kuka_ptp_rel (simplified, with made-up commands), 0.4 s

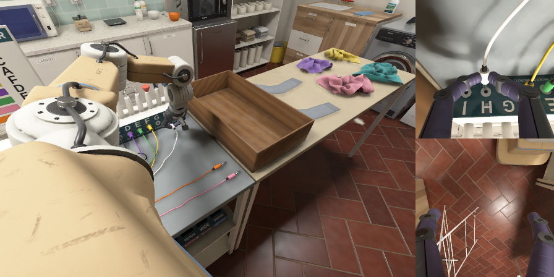R joints -29 146 23 111 -51 35 60, 366 -367 252, 0 0 -100, 0 100 0, 126, tips 0 -74 146, 0 74 147. L joints 73 76 -90 80 -74 -28 94, 307 673 53, 0 45 -89, -100 2 1, 7, tips 0 12 145, 0 -11 146. Torso joints 536. Base. Head 55 44. Camera 66 69 590, 41 59 -70, 82 -57 0

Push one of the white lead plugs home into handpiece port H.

R: PTP_REL {A1 -0.05, A2 0.00, A3 -0.03, A4 -0.08, A5 0.01, A6 0.01, A7 -0.06}
L: PTP_REL {A1 -0.46, A2 -0.02, A3 -0.16, A4 -1.27, A5 1.23, A6 0.17, A7 -1.18}
L: GRIP(0.0)
L: SET_thumb({thumb_x 0.0, thumb_y 3.6, thumb_z 1.9})
L: SET_index({index_x 0.0, index_y -6.3, index_z 3.6})
